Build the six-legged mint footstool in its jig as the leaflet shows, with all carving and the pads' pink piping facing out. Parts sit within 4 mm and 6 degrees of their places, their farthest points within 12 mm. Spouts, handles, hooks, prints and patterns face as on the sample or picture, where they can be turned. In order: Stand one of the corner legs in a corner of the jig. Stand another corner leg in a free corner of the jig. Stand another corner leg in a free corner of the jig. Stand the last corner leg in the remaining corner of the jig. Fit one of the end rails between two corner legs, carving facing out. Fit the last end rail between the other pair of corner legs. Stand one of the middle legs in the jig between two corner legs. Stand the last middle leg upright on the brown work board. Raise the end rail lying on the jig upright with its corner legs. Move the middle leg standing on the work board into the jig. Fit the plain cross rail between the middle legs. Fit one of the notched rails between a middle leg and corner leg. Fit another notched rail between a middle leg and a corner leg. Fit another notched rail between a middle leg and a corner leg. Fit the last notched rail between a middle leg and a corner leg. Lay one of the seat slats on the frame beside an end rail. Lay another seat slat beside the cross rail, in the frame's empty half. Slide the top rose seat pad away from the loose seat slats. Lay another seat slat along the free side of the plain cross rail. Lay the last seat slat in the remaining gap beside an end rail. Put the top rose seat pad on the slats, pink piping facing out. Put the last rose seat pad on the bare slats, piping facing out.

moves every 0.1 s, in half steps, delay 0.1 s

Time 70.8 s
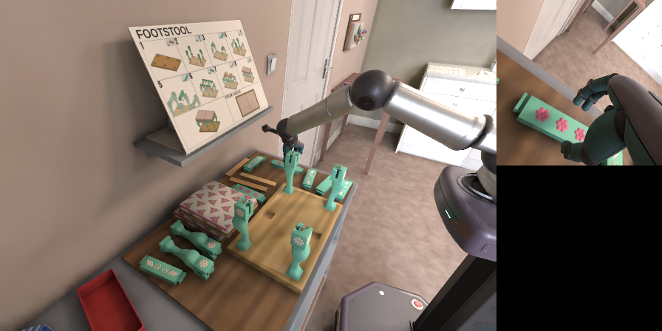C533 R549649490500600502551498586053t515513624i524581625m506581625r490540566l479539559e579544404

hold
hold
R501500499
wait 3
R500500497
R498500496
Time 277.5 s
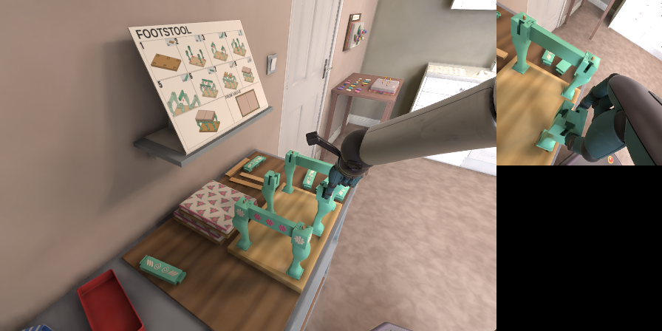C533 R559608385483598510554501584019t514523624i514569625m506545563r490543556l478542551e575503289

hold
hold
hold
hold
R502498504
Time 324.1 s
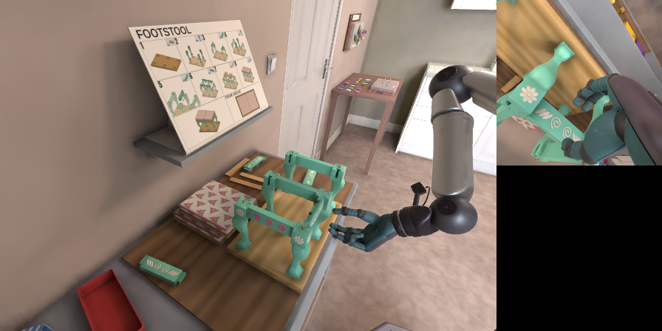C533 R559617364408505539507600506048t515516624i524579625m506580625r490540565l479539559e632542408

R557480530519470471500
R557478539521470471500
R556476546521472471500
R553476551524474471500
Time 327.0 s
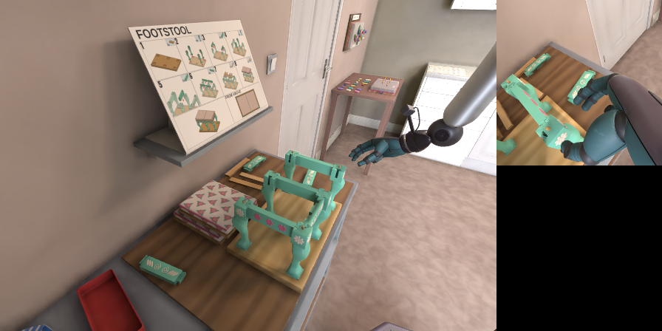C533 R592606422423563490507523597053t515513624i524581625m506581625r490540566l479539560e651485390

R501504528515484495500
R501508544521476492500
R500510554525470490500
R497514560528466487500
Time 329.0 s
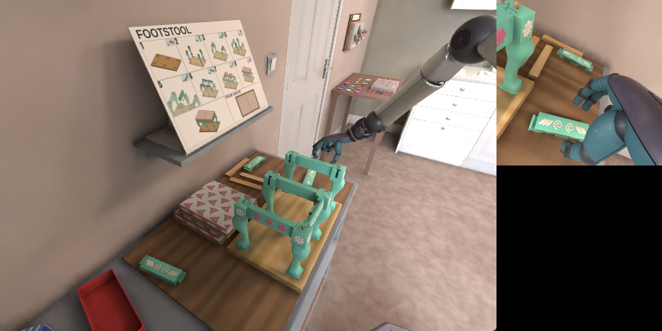C533 R578632462477597489418487556053t515513624i524581625m506581625r490540566l479539560e631515404

R457578523521474468500
R465578517519480471500
R474572511513488477500
R485548505
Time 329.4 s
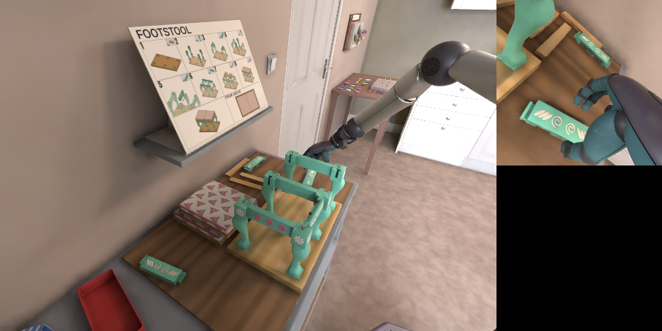C533 R572646467496600497410497543053t515513624i524581625m506581625r490540566l479539560e617528403

hold
hold
hold
R500498497
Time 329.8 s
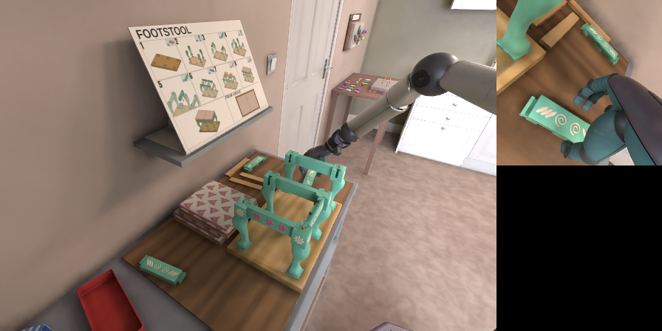C533 R570651467500600499409500541053t515513624i524581625m506581625r490540566l479539560e613534402

hold
hold
hold
R501498496
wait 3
R500512497501498499500e504512501
R499526499
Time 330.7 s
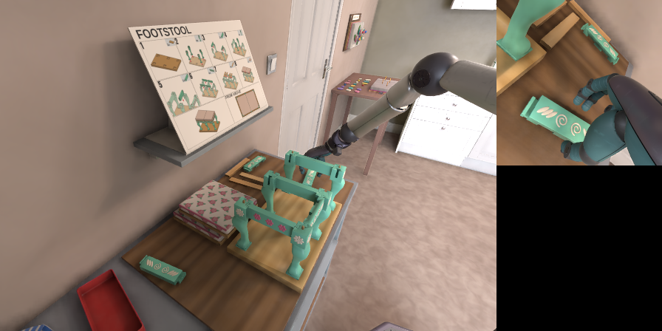C533 R570651467500600500409500541053t515513624i524581625m506581625r490540566l479539560e613534402

R501536499
R501536499
R501524499
hold
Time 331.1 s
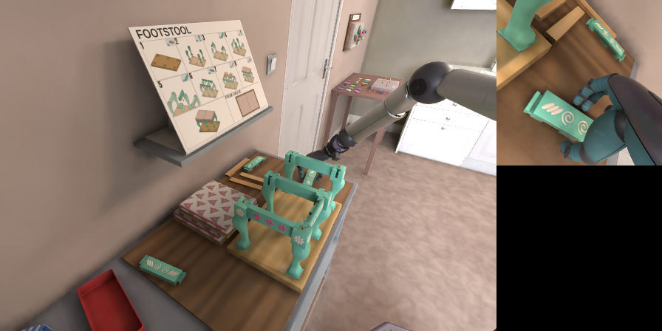C533 R570657467500600500409500541053t515513624i524581625m506581625r490540566l479539560e614539403

R501502499
Rt500505500i500495500m500495500
hold
Rt500505500i500495500
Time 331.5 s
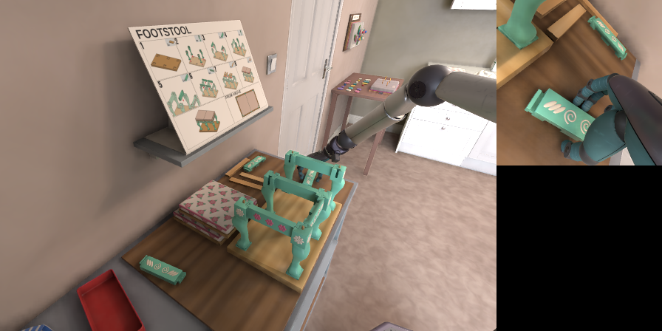C533 R570658467500600500409500541049t515515624i524579625m506578625r490540566l479539560e614541403

Rt500504500i500496500m500496500
Rt500504500i500496500m500496500
Rt500504500i500496500m500496500
Rt500504500i500496500m500496500
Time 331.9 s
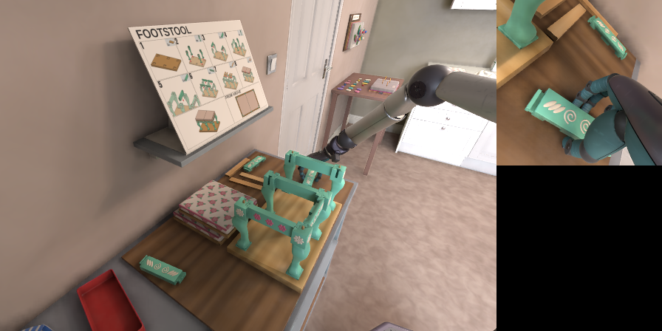C533 R570658467500600500409500541040t515518624i524574625m506573625r490540566l479539560e614541403

Rt500505500i500496500m500496500
Rt500505500i500496500m500496500
Rt500502500i500501500m501500500
Rt500509498i500498499m500498499r500500499l500500499
Rt501515497i499495499m500495498r500500497l500500497
Rt501518495i499492498m499492497l501500497
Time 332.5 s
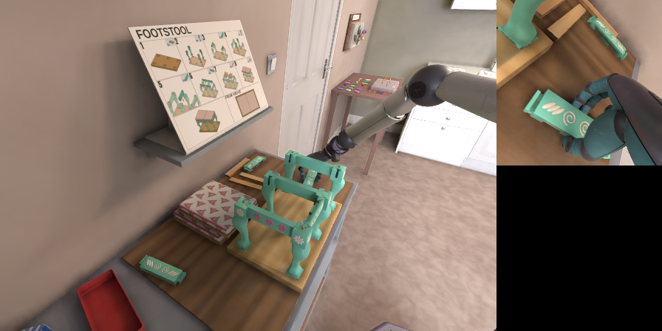C533 R570658467500600500409500541036t515520625i524571625m506571625r490540566l479539560e614541403

Rt501517496r500500497
Rt501517496i499491498m500491497r500500497l501501497
hold
Rr500500497
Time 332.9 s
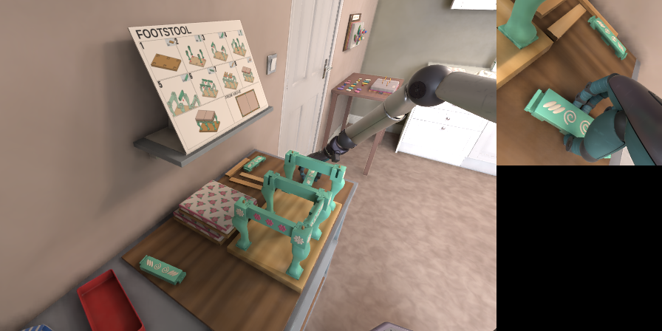C533 R570658467500600500409500541033t515522624i524570625m506570625r490540562l479539556e614541403

Rr500500497l500500498
hold
R501484499r500501497l500500498
R501458499
R504436496496506504500
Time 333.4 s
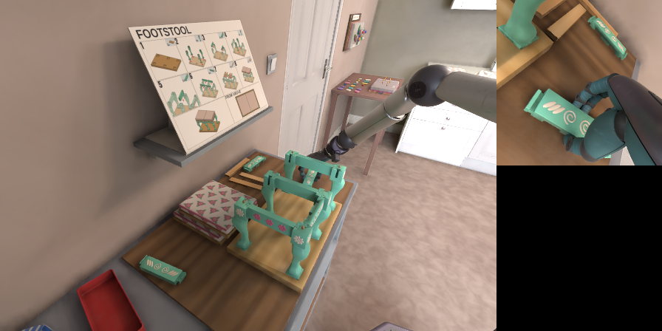C533 R570657467500600500409500541033t515522624i524570625m506570625r490540559l479540553e614540403

R508422488488516508500r499501499l500501499
R515418481479526514500
R521412474474530517500e524416498
R526410469471534517500r500501499l500501499e531414496
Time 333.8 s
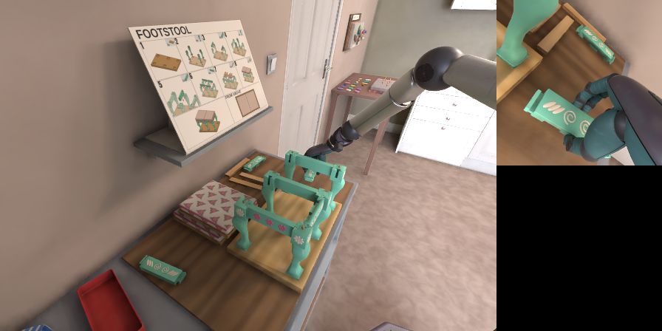C533 R571646466496600494412499547033t515522624i524570625m506570625r490541557l479541552e615529402

R528410463471534517500e531412490
R526410459470534518500
R525412458470534518500
R525414458470532518500
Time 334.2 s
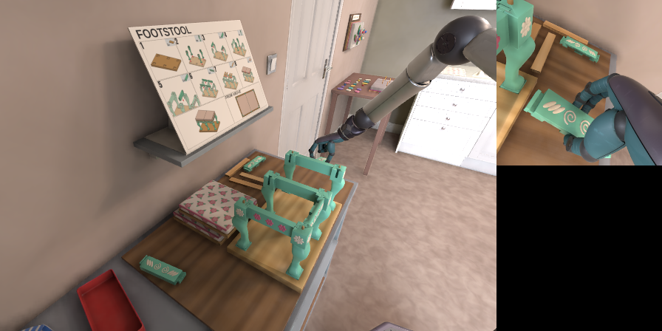C533 R575631460483597480423500564033t515522624i524570625m506570625r490542556l478542551e620514401

R526418456471534517500
R526422456471534517500
R522426455470534518500
R522430455470532518500e531440475
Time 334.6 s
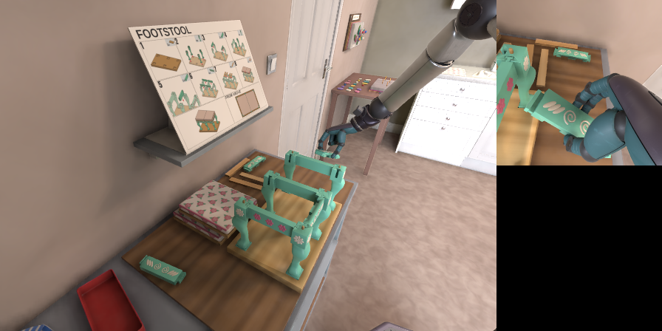C533 R579617453469589468438506578033t515522624i524570625m506570625r490542556l478542551e624500397

R519434455471532520500
R519436455472532518500
R518440454471534517500
R515444454471534517500
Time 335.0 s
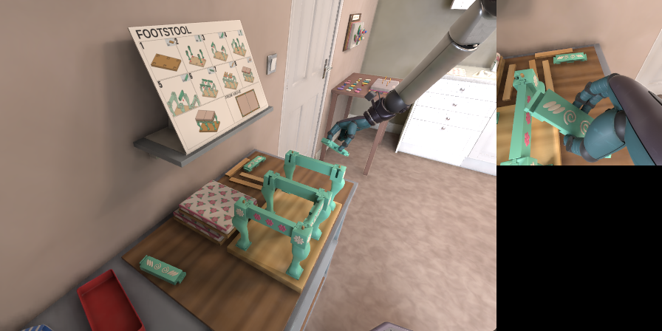C533 R581605445452579462453514587033t515522624i524570625m506570625r490542556l478542551e630490392

R512448454470534518500
R512452454470532518500
R511456456470532518500
R511460456471534520500
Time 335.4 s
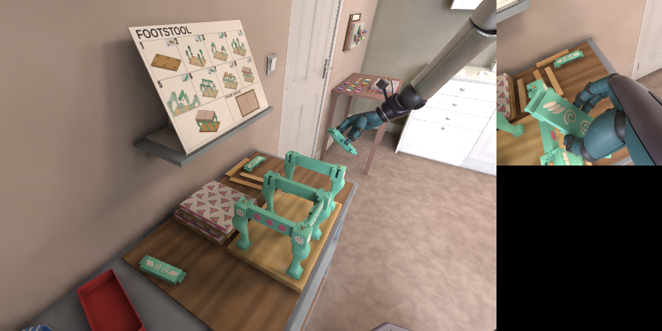C533 R583596438437566460469526592033t515522624i524570625m506570625r490542556l478542551e633482387

R508464456472534518500
R505468456472534518500
R504472457471532517500
R502476459470532518500
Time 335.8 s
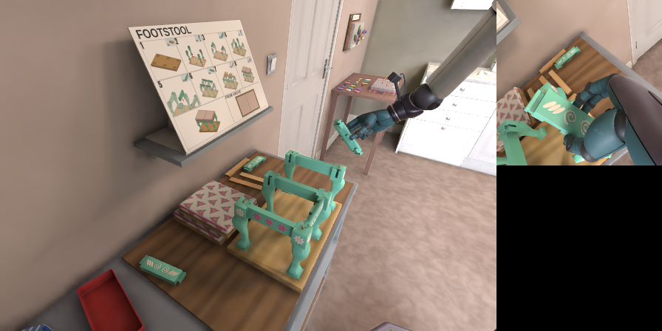C533 R584589431423552464484539591033t515522624i524570625m506570625r490542556l478542551e636476382

R501480457470532518500
R498484458470534518500
R495488458472534518500t502517496r500501500
R494492459472534518500
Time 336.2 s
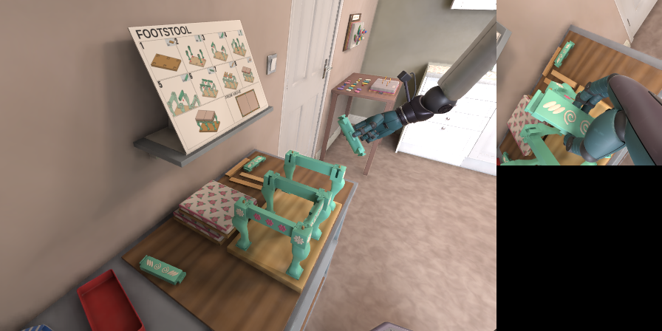C533 R584585424412538472497554584033t515522624i524570625m506570625r490542556l478542551e638472378

R494496459471534517500
R491500459470532518500
R490504461470532518500
R486508462471534520500
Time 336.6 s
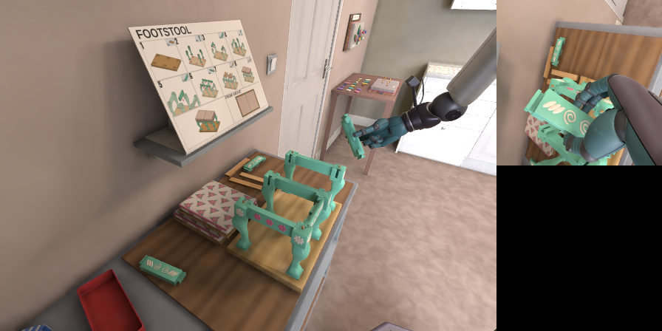C533 R582584418404525486507568573033t515522624i524570625m506570625r490543556l478542551e638471376

R486512462472534518500
R483516463471534517500
R481518464471534517500
R480522465471534517500
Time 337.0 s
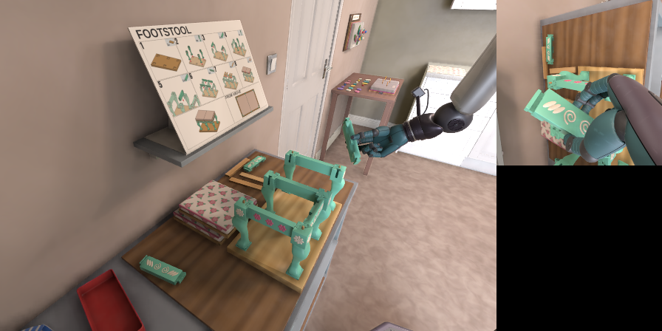C533 R580585413401514500511579561033t515522624i524570625m506570625r490543556l478542551e637472377

R477528466471534517500
R476532467472534518500
R475536469471534520500
R476540470471534520500
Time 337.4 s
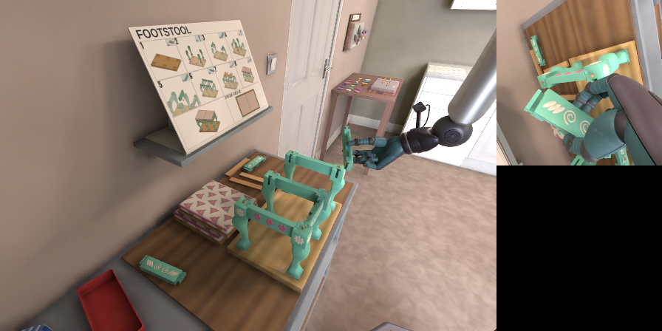C533 R576588408402506518514589543033t516522624i524570625m506570625r490543556l478542551e633476381

R476544473471534517500
R475546474471532517500
R475550477471532517500
R479548481474530517500
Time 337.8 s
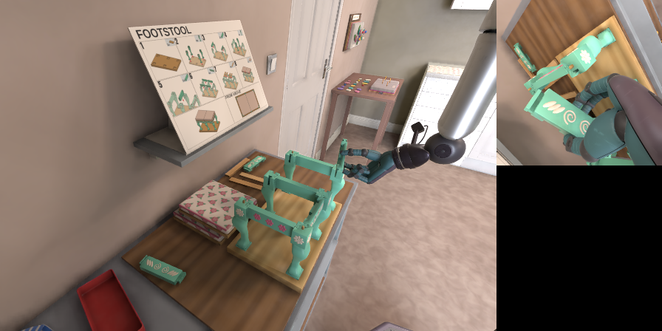C533 R572595404407501537511596525033t516522624i524570625m506570625r490543556l478542551e627484387

R485544484477526514500
R492532490485518511500
hold
R500506497497504503500
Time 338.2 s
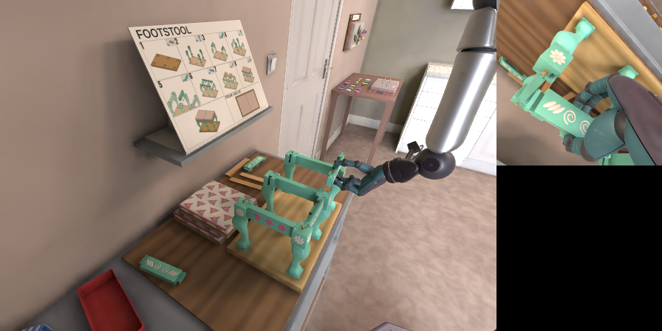C533 R568603402415500552505600508033t516522624i524570625m506570625r490543556l478542551e623493392

hold
hold
hold
R503500500501500499500
hold
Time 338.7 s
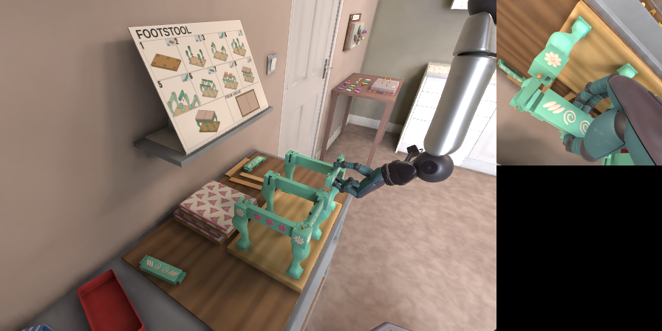C533 R568605402416499555503600506033t516522624i524570625m506570625r490543556l478542551e623494393

R503502503501500496500
R503504503
R501504501
R503506500
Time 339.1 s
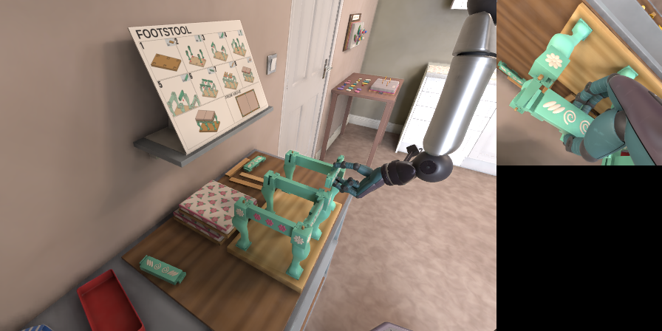C533 R568606402416500555505600507033t516522624i524570625m506570625r490543556l478542551e622494393

R501508499
R501508499
R501510499
R503508497
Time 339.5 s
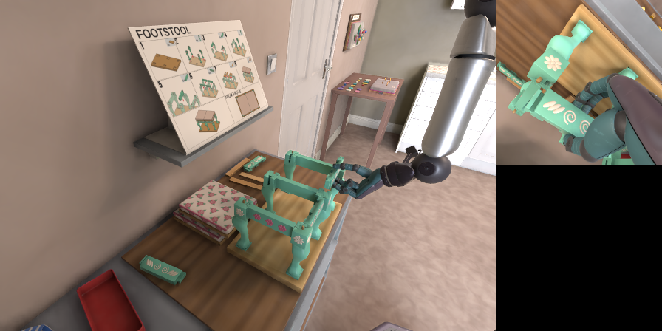C533 R568607403416501555505600507033t516522624i524570625m506570625r490543556l478542551e621496393

R504506498
hold
hold
hold
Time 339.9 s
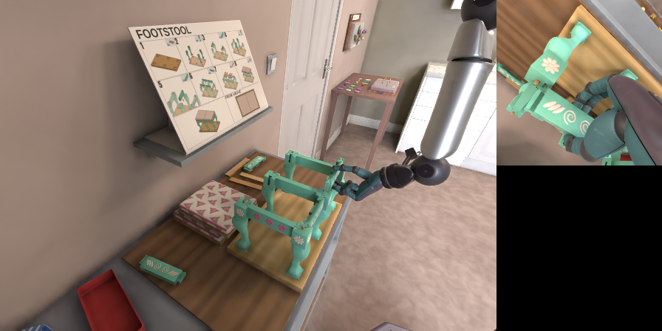C533 R568608403416501555505600507033t516522624i524570625m506570625r490543556l478542551e621497394

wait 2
R497498494
R495500490501500501500
R495502490500500503500
R500504494496500504500e519512512
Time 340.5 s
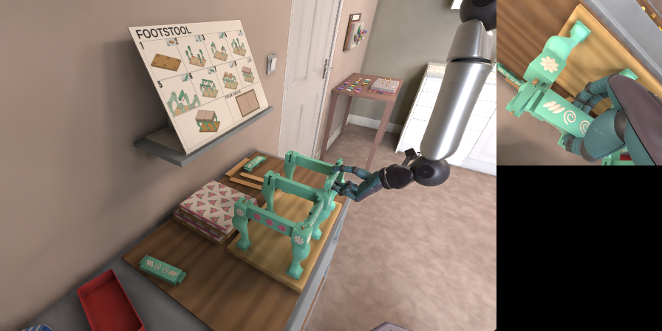C533 R568609402416500555505600507033t516522624i524570625m506570625r490543556l478542551e621497394

R501504499492500506500e535512518
R503504500492500506500
R504504501493500505500e530510514
R503504500
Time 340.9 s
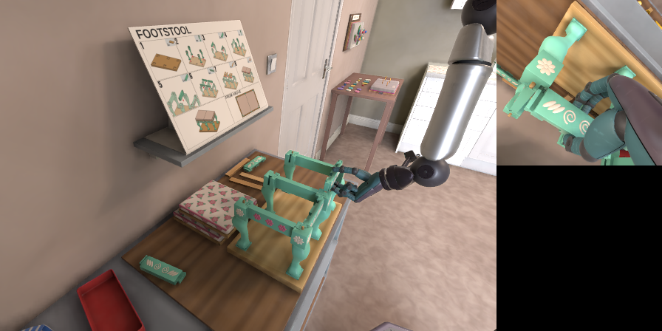C533 R568609402416500555502600503033t516522624i524570625m506570625r490543556l478542551e624500397

R504506501
R503508500
R503512500
R503512500
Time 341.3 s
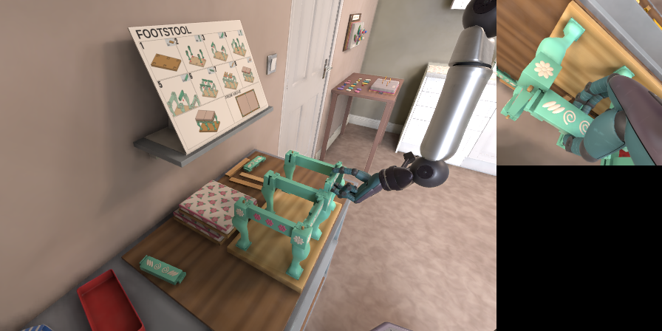C533 R568611402416500555501600502033t516522624i524570625m506570625r490543556l478542551e627501398

hold
hold
hold
R501500499
hold
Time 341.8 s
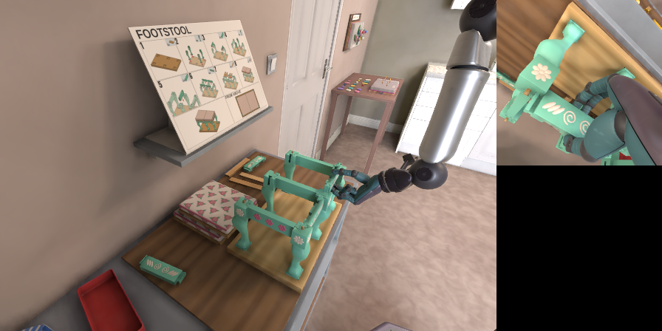C533 R568612402416500555502600502033t515521624i524570625m506570625r490543556l478542551e626503399

hold
R501504499
R501506499
R501510499499500501500
R501510499
R503510500
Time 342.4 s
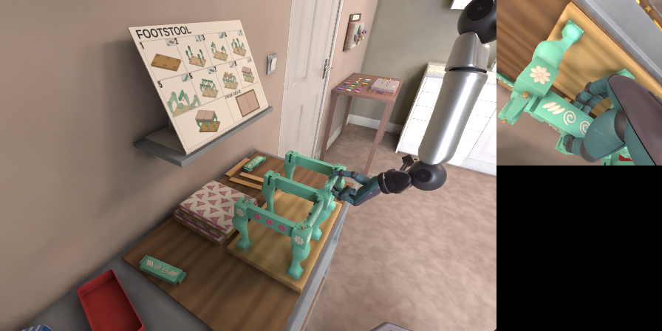C533 R568613402416500555501600502033t515521624i524570625m506570625r490543556l478542551e626504399

R503510500
R503510500499502501500
R501510499
hold
